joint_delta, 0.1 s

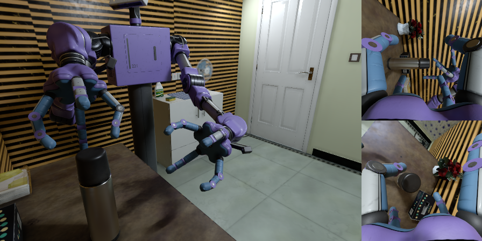R joints 31 28 105 63 -119 138, 707 -426 310, 62 -9 -78, -7 -100 6, 110, tips 0 -65 179, 140 0 163, 0 65 179, -140 0 163. L joints 52 -15 26 -113 73 -79, 782 -196 214, 26 -97 0, 68 18 71, 155, tips 0 88 179, 87 0 179, 0 -87 179, -87 0 179. Camera 1174 -469 485, -79 52 -33, 55 83 -2

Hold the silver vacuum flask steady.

R538459437534395565490t500503500i506500495m500497500r494500495 L500500500500500500499t500500500i500500500m500500500r500500500
